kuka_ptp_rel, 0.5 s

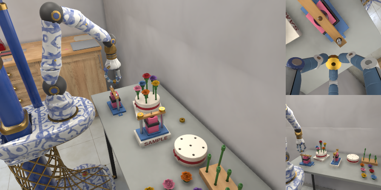R joints 9 7 25 124 -4 49 -88, 395 83 142, 1 0 -100, -27 96 0, 24, tips 0 -20 145, 17 9 145, -18 10 145. Torso joints 536. Base. Camera 77 -1016 735, 35 77 -53, 90 -44 -5

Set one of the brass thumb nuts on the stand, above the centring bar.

PTP_REL {A1 8.66, A2 -10.25, A3 -6.89, A4 4.46, A5 4.89, A6 4.75, A7 -55.07}
GRIP(8.7)
SET_middle({middle_x -0.5, middle_y -1.0, middle_z -0.5})
